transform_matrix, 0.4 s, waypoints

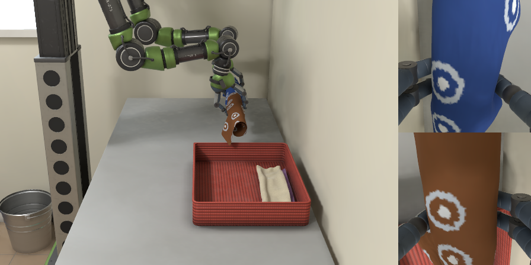R 569 -154 983, 44 1 -90, 90 1 44, 51, tips 0 -34 145, 12 35 147, -12 34 146. L 575 146 966, 39 0 -92, -92 -1 -39, 53, tips 0 34 145, 12 -36 147, -12 -36 147. Base. Camera 448 -1919 1587, -1 93 -37, 100 1 0
right matrix: -0.014 0.898 0.440 0.569 1.000 0.012 0.007 -0.154 0.000 0.440 -0.898 0.983; gripper: 0.051; thumb: 0.000 -0.034 0.145; index: 0.012 0.035 0.147; middle: -0.012 0.034 0.146
left matrix: 0.015 -0.921 0.389 0.575 -1.000 -0.014 0.004 0.146 0.002 -0.389 -0.921 0.966; gripper: 0.053; thumb: 0.000 0.034 0.145; index: 0.012 -0.036 0.147; middle: -0.012 -0.036 0.147
base: 0.000 0.000 0.000

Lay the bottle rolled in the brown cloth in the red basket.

right matrix: -0.014 0.898 0.440 0.569 1.000 0.012 0.006 -0.154 0.000 0.440 -0.898 0.984; gripper: 0.036; thumb: 0.000 -0.013 0.139; index: 0.012 0.017 0.142; middle: -0.012 0.017 0.142
left matrix: 0.015 -0.921 0.389 0.575 -1.000 -0.014 0.004 0.145 0.002 -0.389 -0.921 0.967; gripper: 0.038; thumb: 0.000 0.013 0.139; index: 0.012 -0.017 0.143; middle: -0.012 -0.017 0.143
base: 0.000 -0.013 0.000
